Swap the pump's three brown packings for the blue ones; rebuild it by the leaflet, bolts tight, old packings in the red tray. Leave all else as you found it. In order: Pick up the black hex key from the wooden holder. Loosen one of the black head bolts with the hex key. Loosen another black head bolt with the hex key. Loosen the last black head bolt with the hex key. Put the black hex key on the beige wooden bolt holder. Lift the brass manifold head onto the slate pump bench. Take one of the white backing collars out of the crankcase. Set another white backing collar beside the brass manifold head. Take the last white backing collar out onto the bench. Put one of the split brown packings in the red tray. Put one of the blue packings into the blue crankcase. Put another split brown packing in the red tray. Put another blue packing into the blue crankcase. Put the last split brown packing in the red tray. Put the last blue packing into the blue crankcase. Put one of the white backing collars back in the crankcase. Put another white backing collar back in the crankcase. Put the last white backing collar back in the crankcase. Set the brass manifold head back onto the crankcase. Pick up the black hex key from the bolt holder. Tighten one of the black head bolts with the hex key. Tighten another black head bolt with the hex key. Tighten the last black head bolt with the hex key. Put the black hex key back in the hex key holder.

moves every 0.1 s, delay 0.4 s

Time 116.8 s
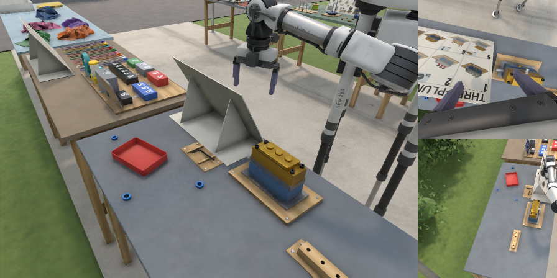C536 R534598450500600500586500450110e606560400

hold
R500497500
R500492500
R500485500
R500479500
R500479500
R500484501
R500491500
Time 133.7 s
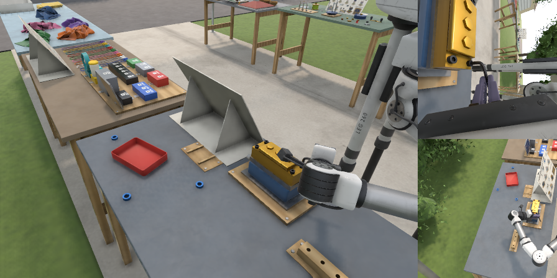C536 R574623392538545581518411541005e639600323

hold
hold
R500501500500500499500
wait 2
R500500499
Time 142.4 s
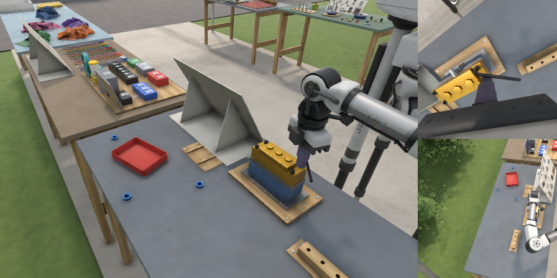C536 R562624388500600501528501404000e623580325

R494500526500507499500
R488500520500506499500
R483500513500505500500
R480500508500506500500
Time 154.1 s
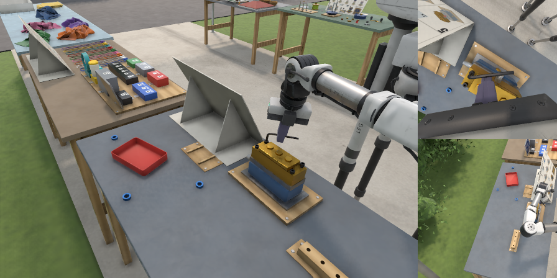C536 R555625420493599509598508485000e601569335

hold
hold
hold
hold
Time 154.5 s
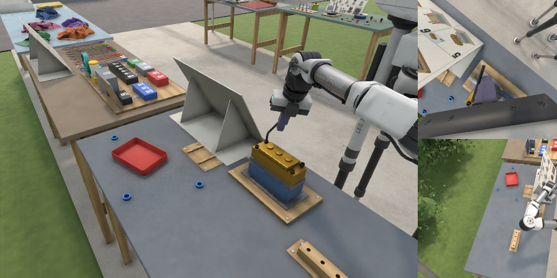C536 R556625435488598516599513494000e593567340

hold
hold
hold
hold
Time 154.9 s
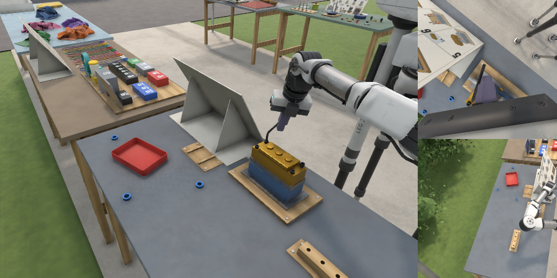C536 R556625435488598516599513494000e593567340

hold
hold
hold
hold
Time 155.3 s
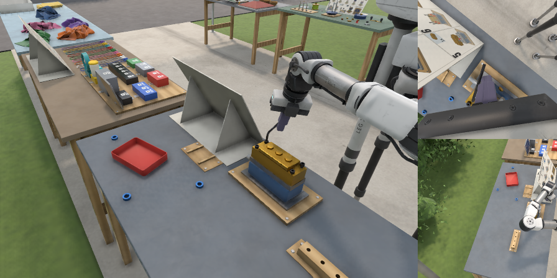C536 R556625435488598516599513494000e593567340

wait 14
R498500500
R485499501502498501500
R471498500505496502500
R465499494506494502500
R467499486506493502500
R469499479503491500500
R473500475501489497500
R486500468496488494500
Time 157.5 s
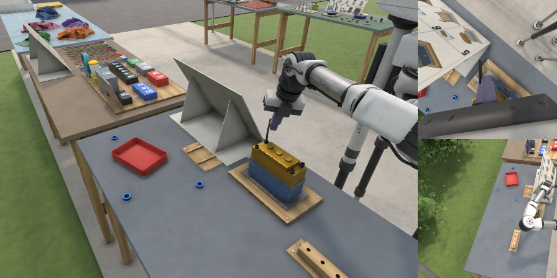C536 R548625435486597520599515498000e592568340

R503500463492488492500
R524499469490488491500
R540499483492488492500
R549500507496488496500
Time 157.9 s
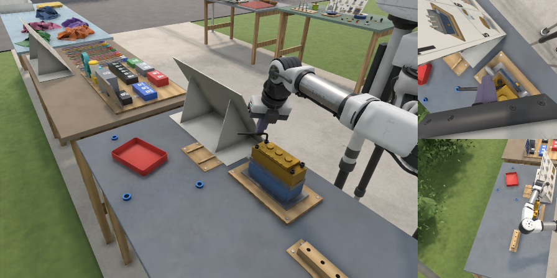C536 R537625426485597522599512511000e594572338

R547501527501488499500e505491501
R527502545506489502500e481509507
R503501551509491504500e466514514
R481500537509493504500
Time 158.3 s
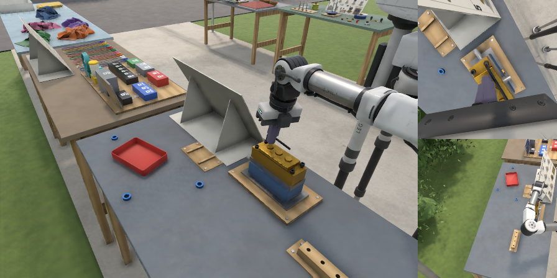C536 R547624416494599509596504527000e601566336

R468498515508494503500
R465498496507494503500
R466499486506493502500
R468500479503491500500
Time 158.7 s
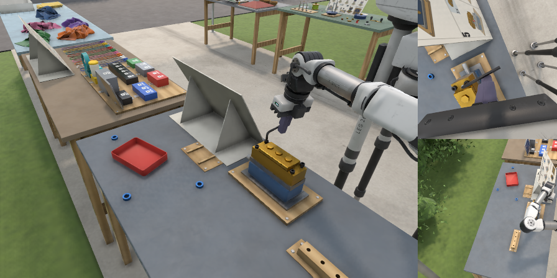C536 R555625433488598515591504541000e596566339

R472500475500490497500
R486500468496489494500
R503500463492488492500
R525499469491488491500
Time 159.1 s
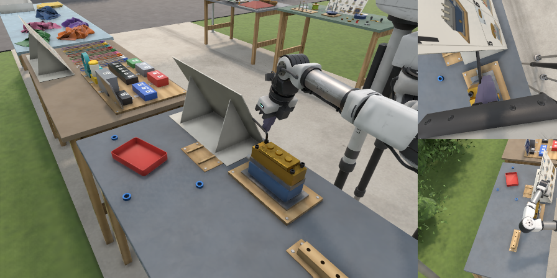C536 R542624431484596523587503550000e593570339

R540499482492488492500
R549500506496488495500
R547501528501488499500e500502499
R527502545506489502500e480512505
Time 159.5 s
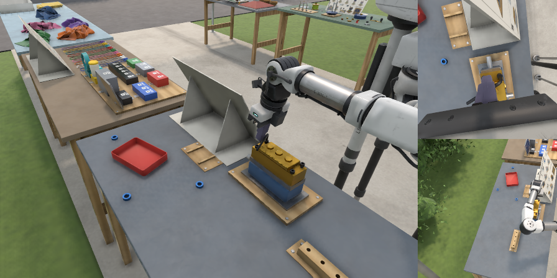C536 R538624418490598514578499563000e597569337

R502502551509491504500e468509514
R480500537509493504500
R469498516507494503500
R465498496507494503500
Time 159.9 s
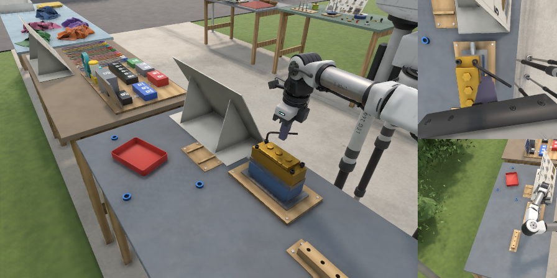C536 R557624423493599510566497575000e602563336

R466499485506493502500
R468499479504491500500
R472499475501489497500
R486500468496489494500
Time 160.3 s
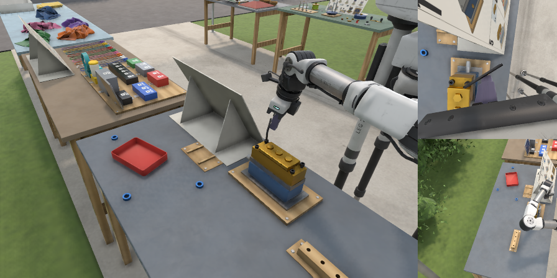C536 R549624435486597519558492581000e593566341

R503500463492489492500
R524499469490488491500
R540499483491487492500e517486496
R549501506496488495500e509502494
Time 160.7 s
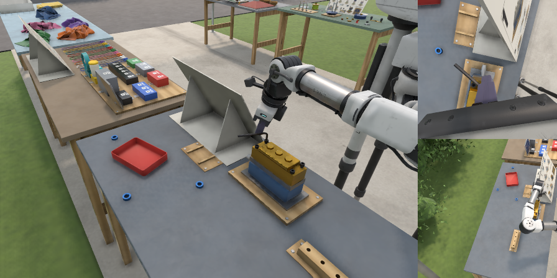C536 R537624426485597522547488588000e595570338

R547502527502488499500e501506497
R527502545506489503500e485500507
R503500551508491504500
R481499538509493504500
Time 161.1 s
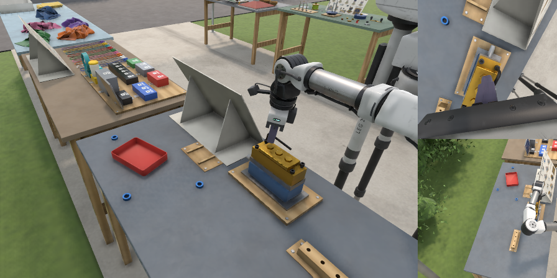C536 R548624416494599508530494595000e601564337

R468499516508494503500
R465499496507494502500
R466499485506493502500
R468499479504491500500
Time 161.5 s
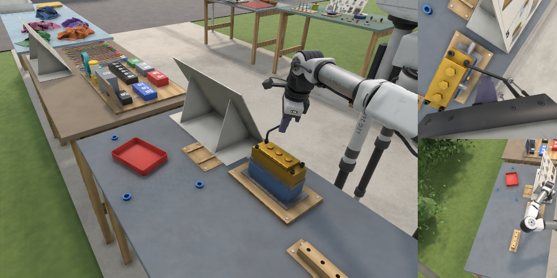C536 R556624433489598515517487598000e596564339

R472499474500490497500
R484500469491489491500
R499500466483489486500e490484512
R514500472483490487500e492493507
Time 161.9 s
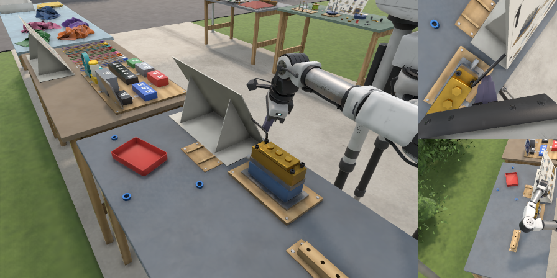C536 R542624431484596523508478597000e594568339

R523500481489492492500e501498500
R525500491494493496500
R522500499498494499500
R519500506499495500500
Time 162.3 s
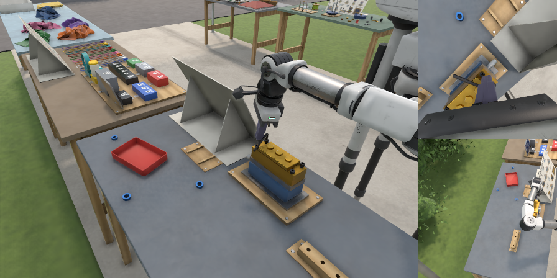C536 R537624419495600507491492599000e593565341

R517500509500495500500e499505499
R514500513500495499500e491512501
R511501515500495499500e488511503
R507500514500496500500
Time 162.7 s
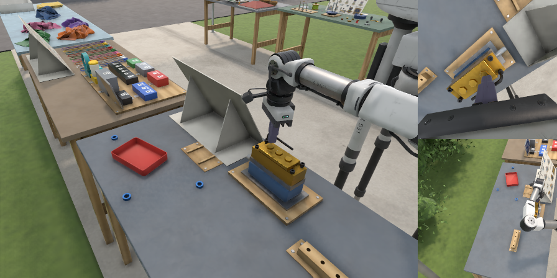C536 R547624416500600500481500598000e595564340

R504499511500497500500
R501500506
hold
hold
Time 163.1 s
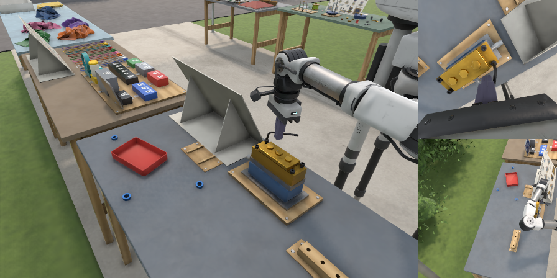C536 R552624421500600500474500597000e593566340

hold
hold
R501494499
R499488499500500501532
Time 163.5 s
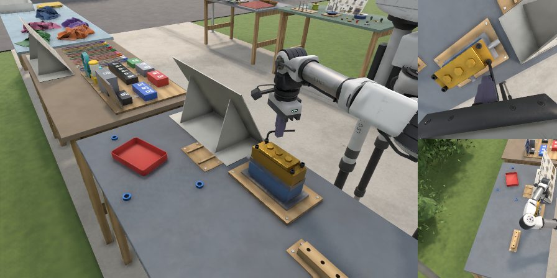C536 R553624423500600500472500596000e591565342

R492486500499500504500
R484488502498500507500
R481493504498500507500
R484497504499500506500
R491500502
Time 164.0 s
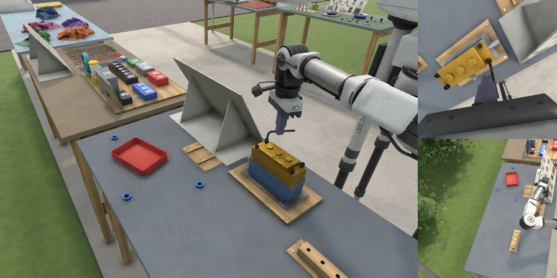C536 R552621423499600500472500596000e592565342

hold
hold
hold
hold
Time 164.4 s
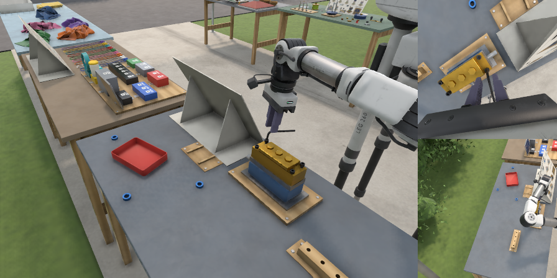C536 R546618424491600498472500596031e590562344

R500505500499500501500e496506500
R500509500498500501500e493511500
R500512500498500501500e492514500
R500510500498500502468e493513500
R500506500
hold
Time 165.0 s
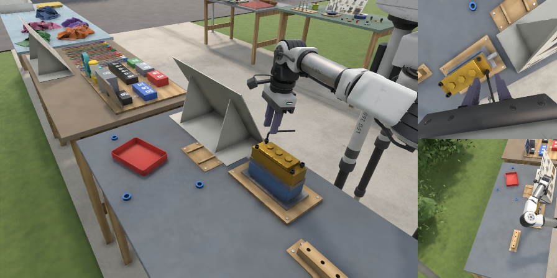C536 R545619424489599497472500596032e590562344

R500501500
hold
hold
R500500500500500499500
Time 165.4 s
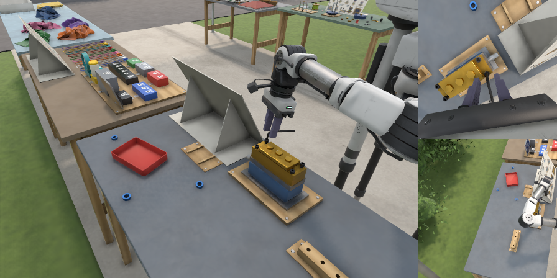C536 R545623424488599495472502596024e587567344

R500500500501500496500
R499499500503500493500
R499498499504500492500
R499497499504500492500
R499494500502500495500
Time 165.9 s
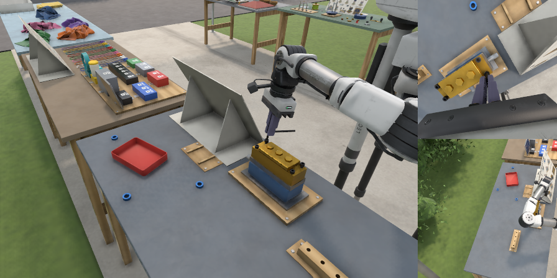C536 R545623424488599495472502596005e587567344

R499491500
R497487498500496500500
R493486495500491500500
R487491491500483500500
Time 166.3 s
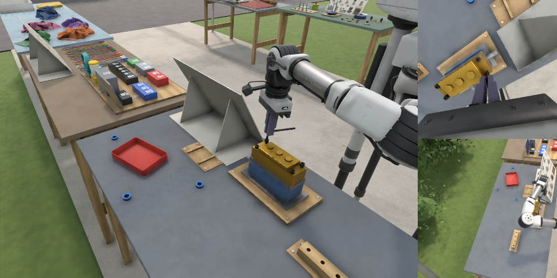C536 R545622424498600499472500596005e586570344

R483498489500478500500
R484501490500480500500
R489501492500485500500
R494500496500492500500
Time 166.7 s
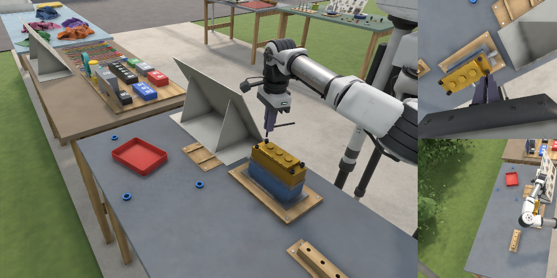C536 R543618423500600500467500594005e586567344

hold
hold
hold
hold
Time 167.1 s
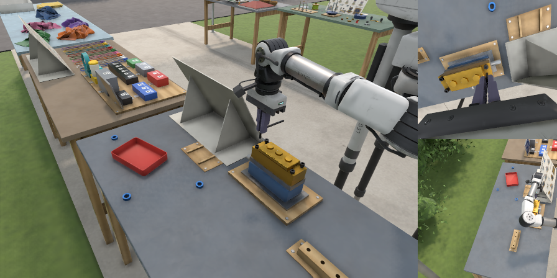C536 R538617419500600500444500583005e587565345

hold
R499503499503500495500
R497507498508500489500
R495511497514500483500
R495512496516500480500e490537496
R496510496515500481500
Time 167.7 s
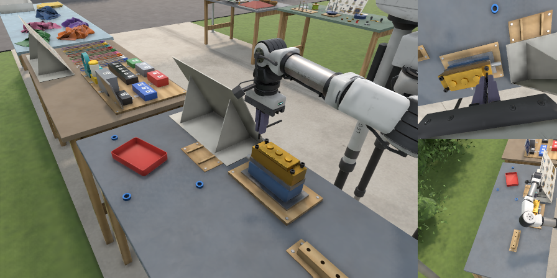C536 R537617419500600500442500581005e587565345

R497508497511500486500
R498506499505499493500
R499505500
R499504500
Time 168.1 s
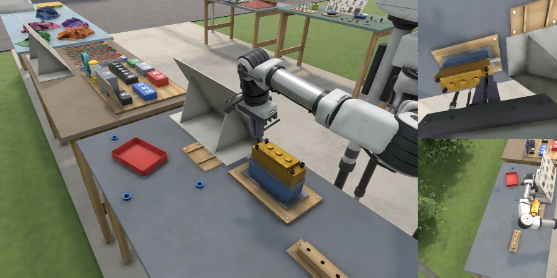C536 R535621418520597516442499581005e585575343

R499503499498500503500
R501502501492500511500
R503502503486500519500
R505502503483500524500
